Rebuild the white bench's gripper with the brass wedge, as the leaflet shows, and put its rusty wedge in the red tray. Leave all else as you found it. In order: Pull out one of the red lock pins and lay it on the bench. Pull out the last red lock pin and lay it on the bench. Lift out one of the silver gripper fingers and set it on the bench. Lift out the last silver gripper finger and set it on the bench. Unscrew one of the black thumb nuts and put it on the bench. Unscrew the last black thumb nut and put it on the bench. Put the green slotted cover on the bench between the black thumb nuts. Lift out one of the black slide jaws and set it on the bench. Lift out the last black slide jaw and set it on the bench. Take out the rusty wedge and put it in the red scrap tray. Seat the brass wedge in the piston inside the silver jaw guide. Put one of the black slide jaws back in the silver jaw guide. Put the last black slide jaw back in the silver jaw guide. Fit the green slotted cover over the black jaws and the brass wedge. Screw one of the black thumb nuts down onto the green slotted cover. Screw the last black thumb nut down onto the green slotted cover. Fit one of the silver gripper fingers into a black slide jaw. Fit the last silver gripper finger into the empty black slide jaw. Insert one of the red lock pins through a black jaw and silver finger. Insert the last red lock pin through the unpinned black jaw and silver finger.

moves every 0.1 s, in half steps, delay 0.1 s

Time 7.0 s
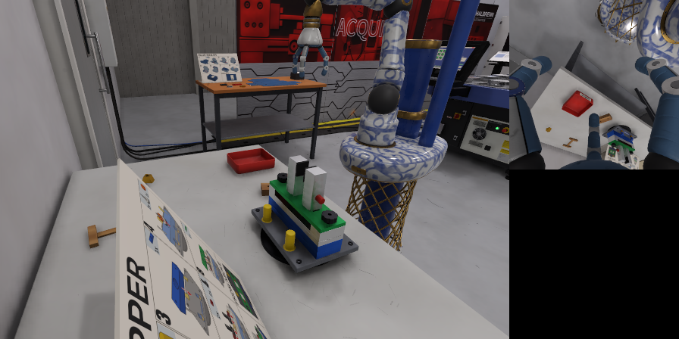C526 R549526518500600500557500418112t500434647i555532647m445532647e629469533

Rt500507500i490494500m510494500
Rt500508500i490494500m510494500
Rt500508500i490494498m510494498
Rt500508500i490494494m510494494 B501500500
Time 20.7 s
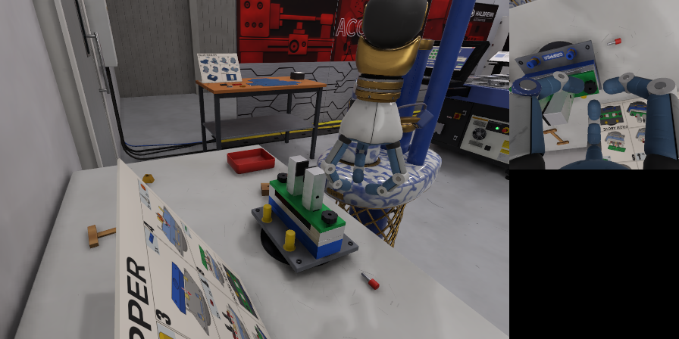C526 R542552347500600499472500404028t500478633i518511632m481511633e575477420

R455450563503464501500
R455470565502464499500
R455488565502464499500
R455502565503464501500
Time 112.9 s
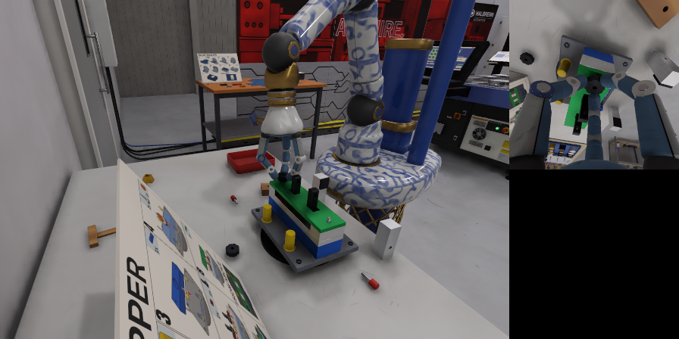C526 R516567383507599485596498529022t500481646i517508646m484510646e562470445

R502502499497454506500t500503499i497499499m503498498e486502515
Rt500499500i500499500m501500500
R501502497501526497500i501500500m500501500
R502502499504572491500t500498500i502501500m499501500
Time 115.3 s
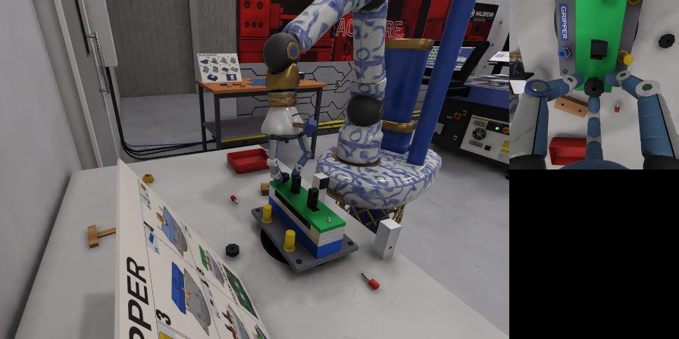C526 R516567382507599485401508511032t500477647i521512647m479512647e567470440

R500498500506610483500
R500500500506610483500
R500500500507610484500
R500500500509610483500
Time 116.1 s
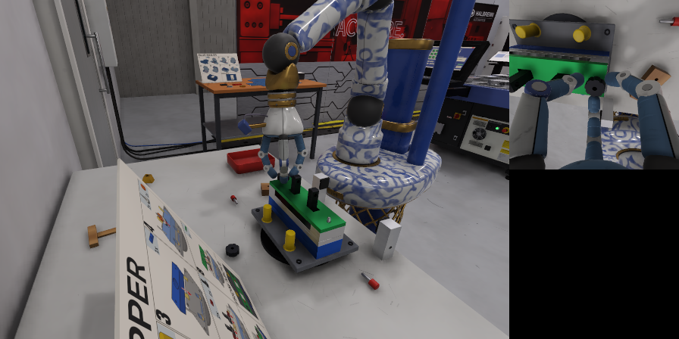C526 R516567382507599485517514598032t500477647i521512647m479512647e570470437

R500500500506580487500t500505500i494497500m504497500
R500500500503540494500t500505500i499500499m500499500
Rt500503499i494497497m504498498
Rt500505497i490495495m508496496
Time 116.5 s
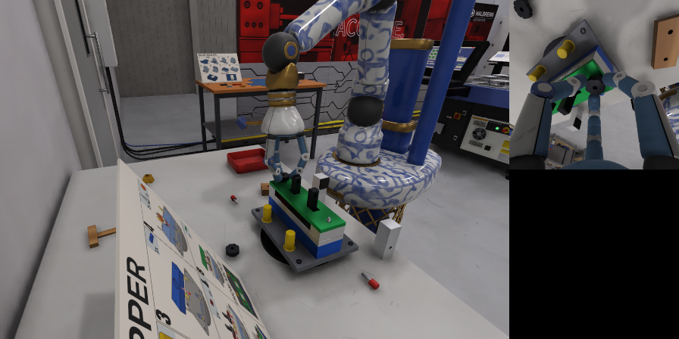C526 R516567382507599485568506573024t500481647i519510648m482510647e571471435

Rt500503498i492497497m506497498
Rm505498498
R500500500499490503500
R500500500495452507500i493497497
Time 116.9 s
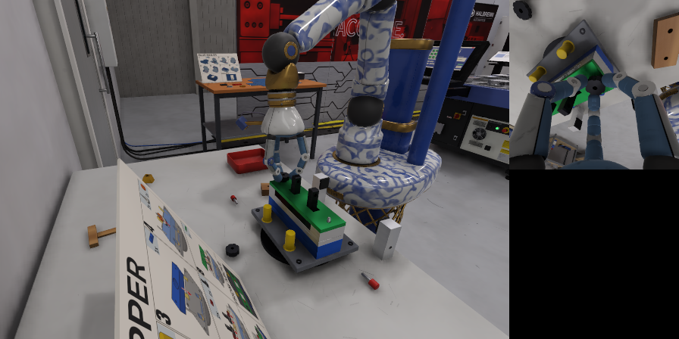C526 R516567382507599485567506574023t500482647i518510647m483510647e571471435

R500500500494412513500
R500500500493392516500
R500500500493390516500t500504498i493495497m507499498
R500500500493390516500t500505498i493494497
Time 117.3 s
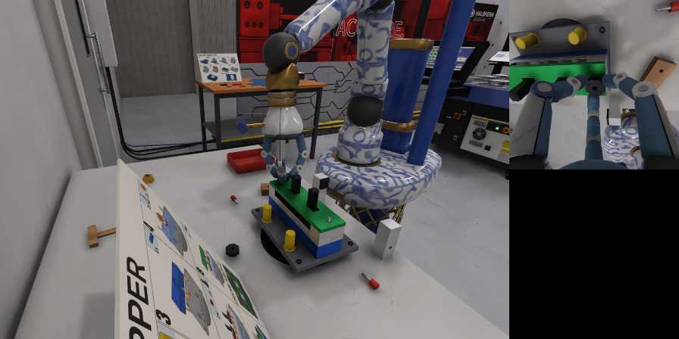C526 R516567382507599485511514598023t500482647i517511647m482509646e570470436

R500500500491390517500m508499497
R500500500491390517500
R497498499491390517500
R497498499491390517500m507500498
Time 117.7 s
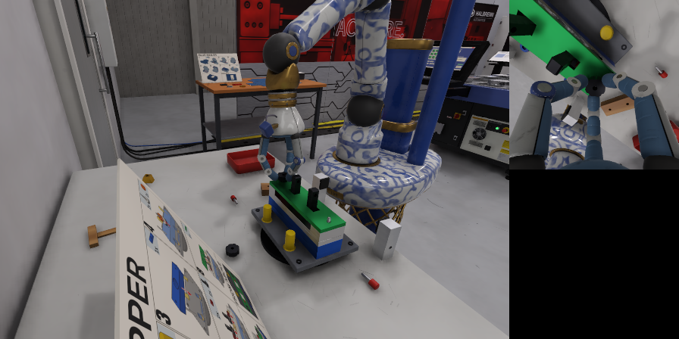C526 R516567382507599485435516575022t500482646i518510647m483509646e568470438

R497500499491390517500
R499500498491390517500
R499500498491390517500
R498500497493390516500
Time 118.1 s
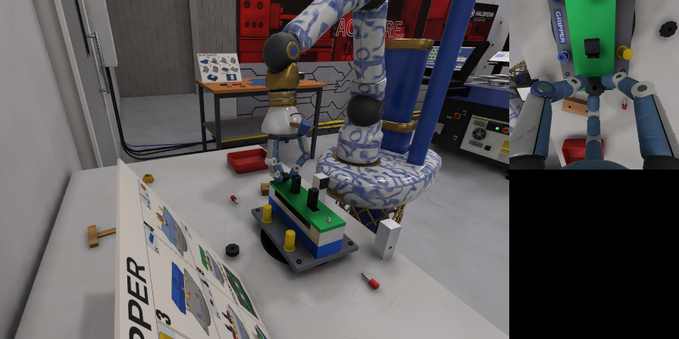C526 R516567383507599485400506494022t500482647i517510647m483509646e566470441

R498500497493392516500
R498502497491390517500
R499502498491390517500
R500502496491390517500
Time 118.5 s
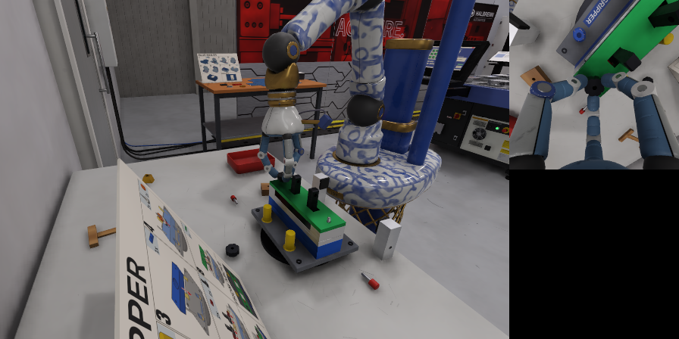C526 R516567383507599485428495431022t500482647i517509647m483509646e565470442

R500502496493390516500
R500502496493390516500
R501502497491390517500i493494496m508501498
R501500497491390517500
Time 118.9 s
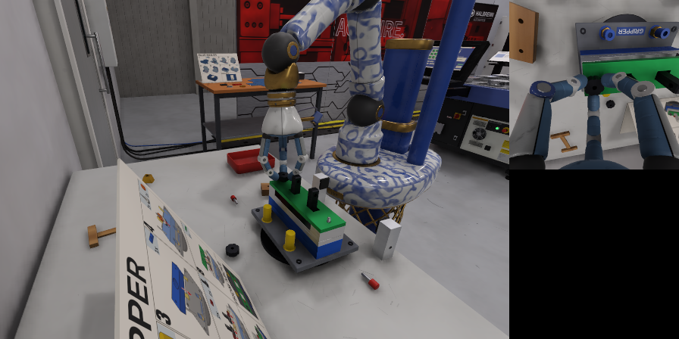C526 R516567383507599485510485402023t500481646i517509647m483510646e563470444

R501502497491390517500
R501502497493390516500
R501502497493390516500
R501502497491390517500i493496497m507498497
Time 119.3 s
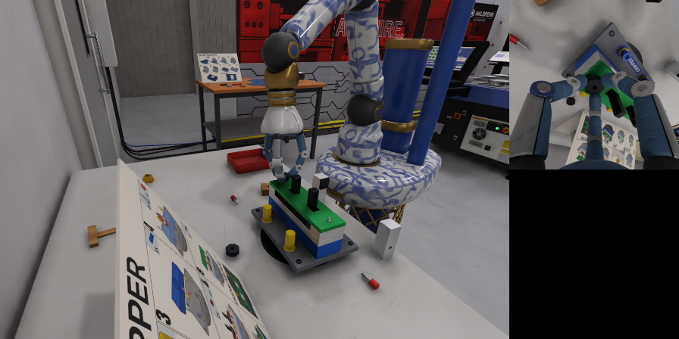C526 R516567383507599485572485433023t500481646i518509647m484511647e562470445

R502502499491390517500
R502502499493392516500m505496497
R501504497493392516500
R501502497491390517500
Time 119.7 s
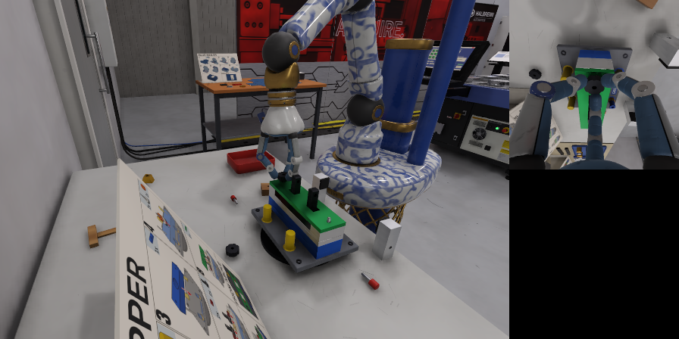C526 R516567383507599486600494506022t500481647i517509646m484511646e560470447

R501502497492400514500t500505498i496497498m504498498
R501502497496440509500t500501500i499499500m501500500
R501502497498492501500t500499500i501500500m500501500
R500502500503548494500t500498500i501500500m499501500
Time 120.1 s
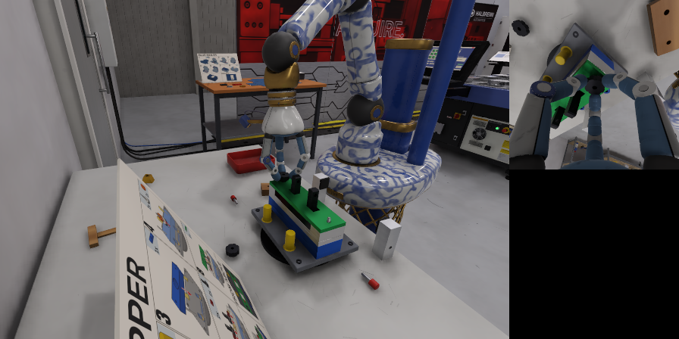C526 R516566382507599485581503558024t500481647i518511647m483511646e559471448

R500502500506588487500t500498500i501500500m498501500
R502500499507606484500t500497500i502501500m497501500
R500500500507610484500t500497500i502501500m498501500
R500500500507610484500
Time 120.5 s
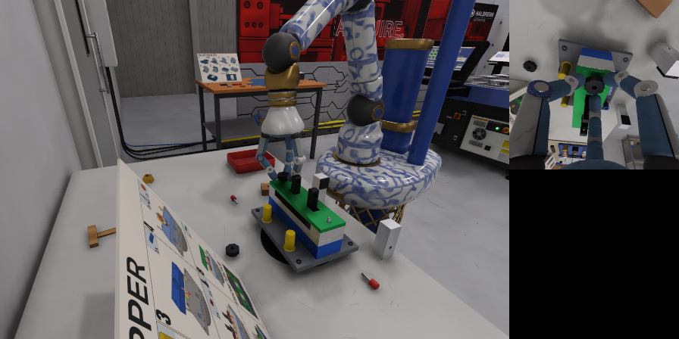C526 R516567382507599485599492489030t500477647i520511647m481513646e561470447

R500500500506608483500
R500498500506608483500
R500498500509608483500m499500500
R500500500509608483500
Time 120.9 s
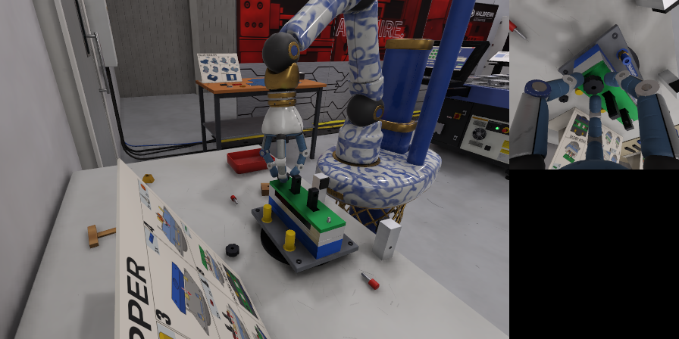C526 R516567382507599485568484428031t500476647i521511647m481513646e562470446

R500500500507608484500m499499501
R500500500507608484500
R500500500507608484500m499499500
R500500500507608484500
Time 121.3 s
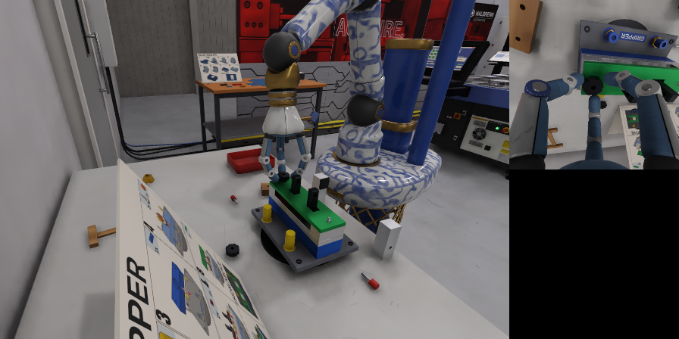C526 R516567382507599485485486402032t500476647i521511647m479512647e564470443

R500500500506608483500
R500500500506608483500i500501500
R498500501509608483500i500501500
R500500500509608483500
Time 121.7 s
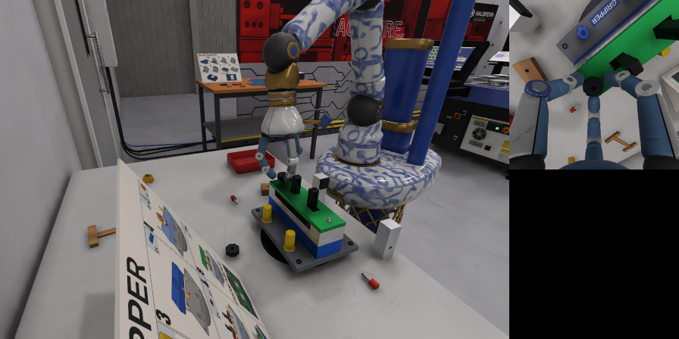C526 R516567382507599485425495434032t500476647i521512647m479512647e565470442

R500500500507608484500
R500500500507610484500
R500498500507608484500
R500498500507608484500
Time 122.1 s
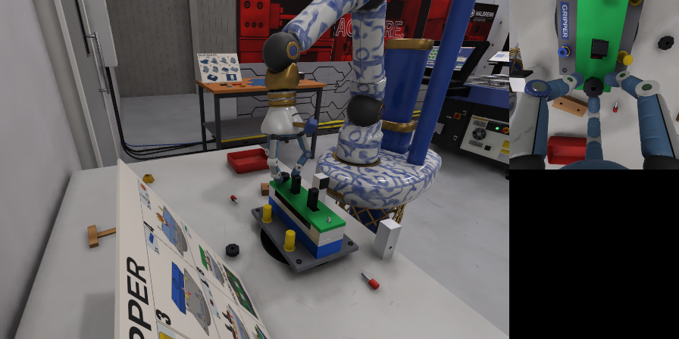C526 R516567382507599485401508508032t500476647i521512647m479512647e566470441

R500500500507608484500
R500500500507608484500
R500500500507608484500
R500500500507608484500
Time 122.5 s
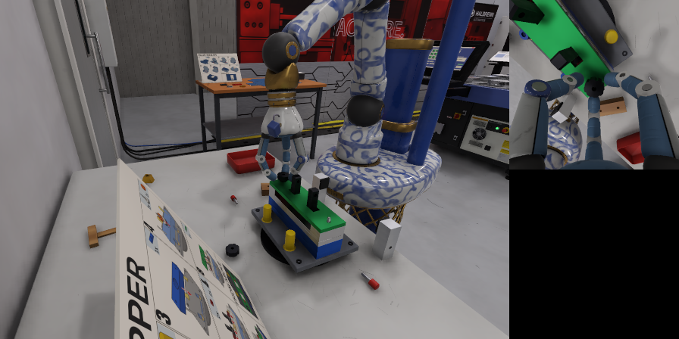C526 R516567382507599485437516576032t500476647i521512647m479512647e567470439

R501500502507608484500
R500498500507610484500
R500498500507610484500t500504500i497498500m503499500
R500500500507608484500t500506500i495497500m504498500
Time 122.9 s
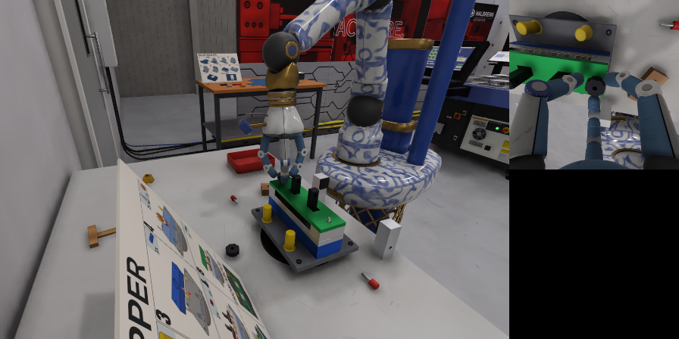C526 R516567382507599485513514598032t500476647i521512647m479512647e569470438

R500500500507598484500t500506500m504498500
R500500500504560491500t500506500i498499500m504497500
Rt500501499i499501499m502499500
R503500501500504500500t500504498i493498497m504497498
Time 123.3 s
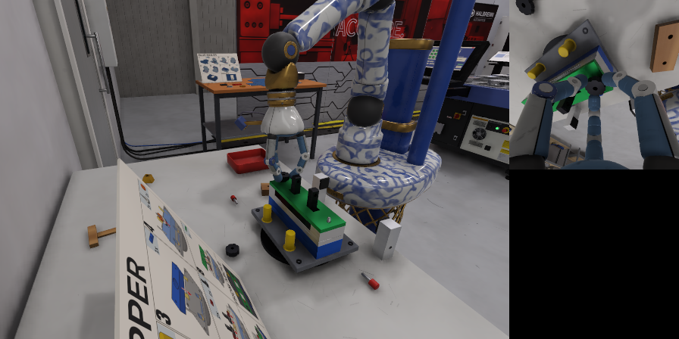C526 R516567382507599485564507577024t500482648i519509647m483511647e570470436

Rt500506497i489496496m507495496
Rt500505498i492498497m504497497
R500500500501488502500t500506497i491498497m505497497
R500498500498450508500m506496497
